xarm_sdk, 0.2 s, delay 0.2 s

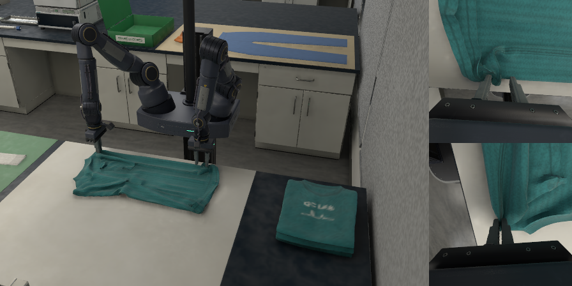R 320 -348 28, -1 0 -100, 100 0 -1, 4. L 297 148 31, 0 0 -100, 0 -100 0, 36. Base. Camera 1818 608 1128, -82 -22 -53, -26 97 0
right.set_servo_cartesian([320.0, -348.1, 28.3, -179.7, -0.1, 89.8])
right.set_gripper_position(32)
left.set_servo_cartesian([296.9, 148.2, 30.6, 180.0, 0.0, -0.3])
left.set_gripper_position(281)
base.move(0.0, 0.0, 0.0)

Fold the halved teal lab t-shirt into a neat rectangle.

right.set_servo_cartesian([320.0, -348.1, 28.3, -179.6, 0.0, 89.8])
right.set_gripper_position(0)
left.set_servo_cartesian([296.9, 148.4, 24.3, 179.9, 0.0, -0.2])
base.move(0.0, 0.2, 0.0)
